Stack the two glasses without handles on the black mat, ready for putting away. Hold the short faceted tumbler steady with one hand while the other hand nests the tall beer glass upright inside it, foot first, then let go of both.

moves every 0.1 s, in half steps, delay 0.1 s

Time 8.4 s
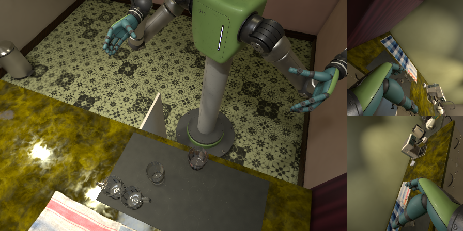C558 R450625407514499401406531487096t515488623i521606624m504606625r487607622l472604602e445693491 L589626349400504504503468595096t515512623i521394624m504394625r487393622l472396602e652695403

hold
R501502494 L495504497
R504508481502500502500 L490508492500500498500
R509514464505498503500 L481518483497502496500
R512522445505496505500 L470526473495504493500
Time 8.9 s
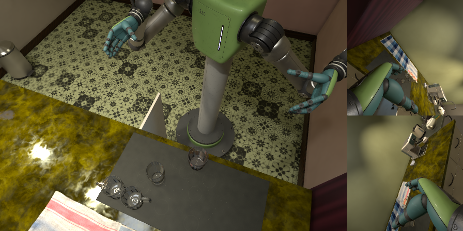C558 R451627403514501401406530487096t515488623i521606624m504606625r487607622l472604602e446693489 L587629347400505505503469595096t515512623i521394624m504394625r487393622l472396602e651696403

R517528428508492509500 L461536465492506489500
R520532415512492512500e507494462 L453542458491506485500
R521534408515490513500e502486459 L447546455489508484500
R520536404517490515500e504484456 L444550452486508480500
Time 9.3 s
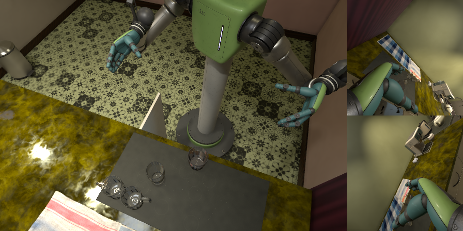C558 R455634385520511403404524483096t515488623i521606624m504606625r487607622l472604602e448692481 L577638338402516509505475597096t515512623i521394624m504394625r487393622l472396602e651695400

R519538407517490515500e506482456 L444550452486508478500
R522536410517488515500e506480456 L445550456486510478500
R522536410518488517500e506476454 L443552458486510478500
R521538408519488517500e492458459 L441552456485510476500
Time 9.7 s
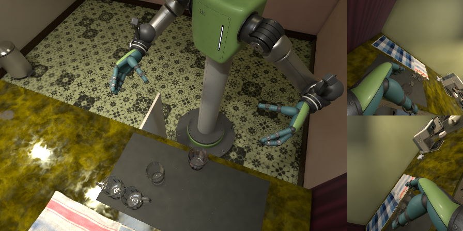C558 R460643364526526407404514477096t515488623i521606624m504606625r487607622l472604602e449687471 L565650328407533514510485598096t515512623i521394624m504394625r487393622l472396602e652691393

R522538410519488517500e488450459 L443552458485510476500
R520540411518488517500e501458453 L442552462486510478500
R524544410517488515500e515470448 L442556462486510478500
R524546410517488515500e524474445 L440558465486508480500
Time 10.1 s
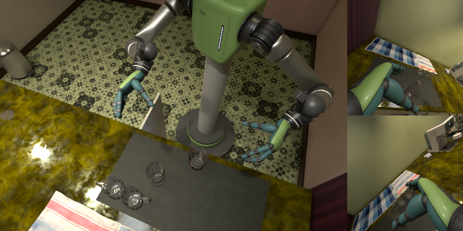C558 R465652345530542414405506470096t515488623i521606624m504606625r487607622l472604602e449678461 L552662320415550518516493598096t515512623i521394624m504394625r487393622l472396602e652683383

R522548414515490513500e528476446 L441558470486508482500
R523550416512492512500e533480447 L445558476489506486500
R521548427510494508500e534486455 L452552483492504489500
R519546441507496505500e528488464 L459544489495502493500
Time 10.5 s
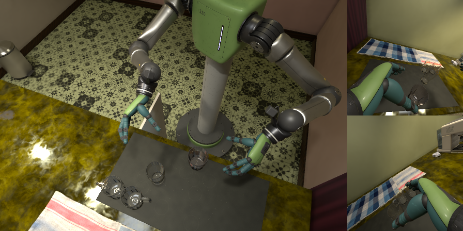C558 R470664327532553421407501463096t515488623i521606624m504606625r487607622l472604602e456674449 L540675314422560518521499598096t515512623i521394624m504394625r487393622l472396602e651676374

R513538459503498504500e514486477 L471532495
R509528474e506486487 L480524500500500498500
R506516487e503492493 L490512500
L496504501
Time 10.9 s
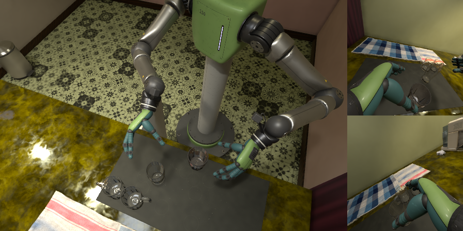C558 R472670321531555422407500462096t515488623i521606624m504606625r487607622l472604602e458671446 L535680314423562517522500598096t515512623i521394624m504394625r487393622l472396602e649674371

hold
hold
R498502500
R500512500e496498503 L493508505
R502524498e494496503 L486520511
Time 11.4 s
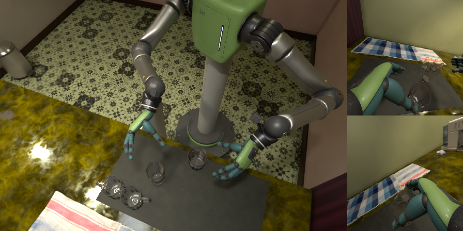C558 R472671321531554422407500463096t515488623i521606624m504606625r487607622l472604602e458671446 L535681314423562517522500598096t515512623i521394624m504394625r487393622l472396602e649674371

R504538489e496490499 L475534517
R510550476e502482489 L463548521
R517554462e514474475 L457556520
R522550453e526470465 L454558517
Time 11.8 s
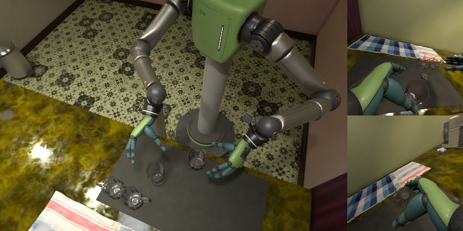C558 R473680317531554422407500463096t515488623i521606624m504606625r487607622l472604602e459668444 L528689318423562517522500598096t515512623i521394624m504394625r487393622l472396602e646678370

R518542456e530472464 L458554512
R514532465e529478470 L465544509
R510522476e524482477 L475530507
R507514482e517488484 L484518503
